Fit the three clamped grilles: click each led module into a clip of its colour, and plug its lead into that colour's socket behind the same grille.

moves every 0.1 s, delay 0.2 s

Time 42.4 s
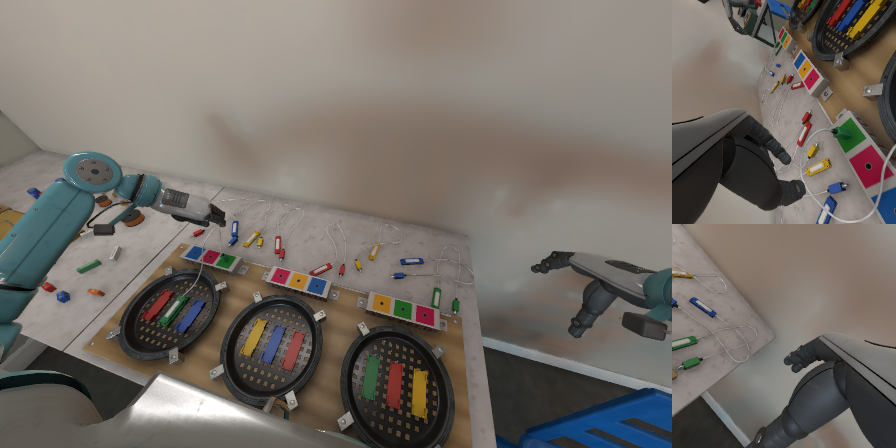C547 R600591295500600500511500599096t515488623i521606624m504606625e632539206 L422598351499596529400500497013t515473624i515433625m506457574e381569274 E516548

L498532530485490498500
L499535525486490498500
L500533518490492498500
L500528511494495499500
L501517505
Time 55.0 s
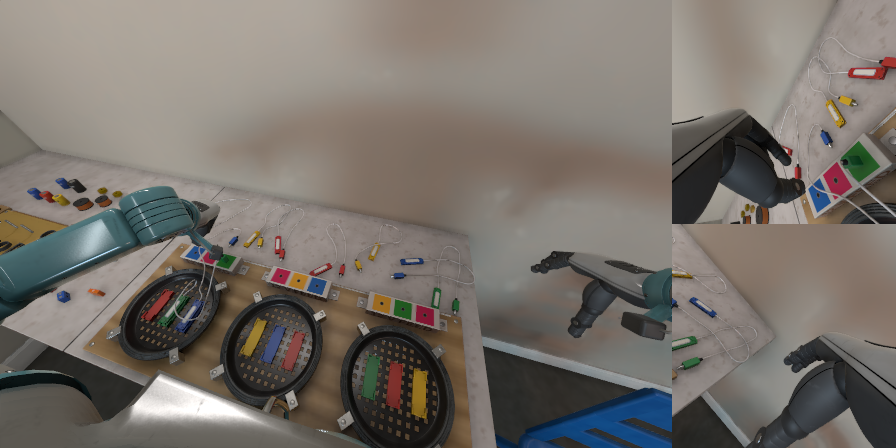C547 R600591295500600500511500599096t515488623i521606624m504606625e632539207 L422597336453588501499500400011t515472625i515435625m506456574e382568276 E516548

L504504512499488503500e512493526
L503504510500489503500e499465532
L501504510500489503500e498454533
L500505510499488503500e504458531
L499505510498487503500e510465528
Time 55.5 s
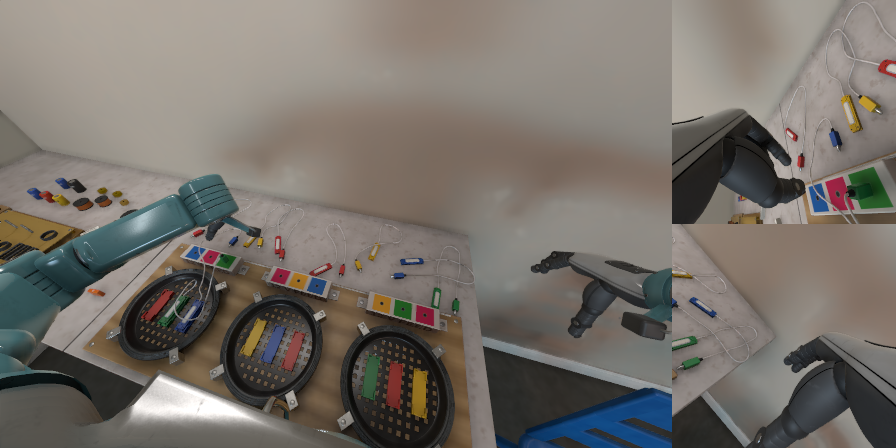C547 R600591295500600500511500599096t515488623i521606624m504606625e632539206 L423599342448585488523500403011t515472625i515435625m506456574e388562292 E516548

L500507511498485503500e516471527
L501509513498483504500e523476528
L501511514498482504500e527482526
L501512514498482504500e528488522
L501512513497482504500e529494519
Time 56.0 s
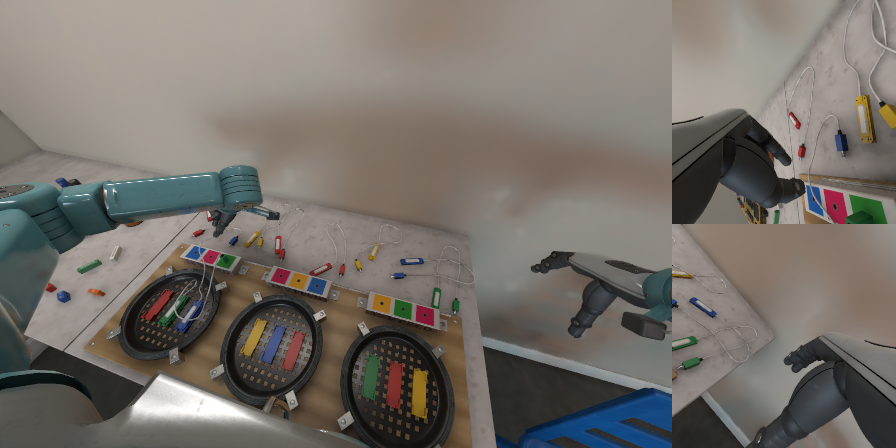C547 R600591295500600500511500599096t515488623i521606624m504606625e632539207 L423603348448581472548500412011t515472625i515435625m506456574e398547307 E516548

L500513511497482504500e529500517
L500514510497482504500e529504514
L499515509496482504500e530507512
L499515508496482503500e532507511
L499516507496482503500e535507510
